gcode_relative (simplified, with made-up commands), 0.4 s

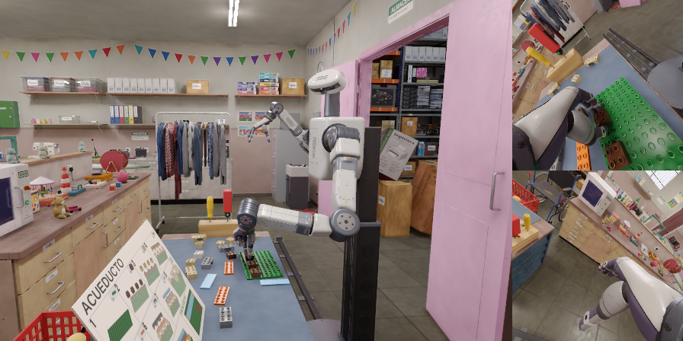R 340 -477 451, 0 0 -100, 100 0 0, 96, tips 15 -12 123, 21 106 124, 4 106 125, -13 107 122, -28 104 102. L 438 259 45, -1 0 -100, -10 100 0, 26, tips 15 -28 124, 23 -68 125, 6 -68 125, -10 -43 56, -22 -42 51. Base. Camera 491 1399 522, -7 -99 -13, -100 7 0

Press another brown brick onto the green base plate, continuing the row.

T2 G91 G1 X0.2 Y-0.1 Z-4.8 A0.0 B-0.2 C0.0 S11.1
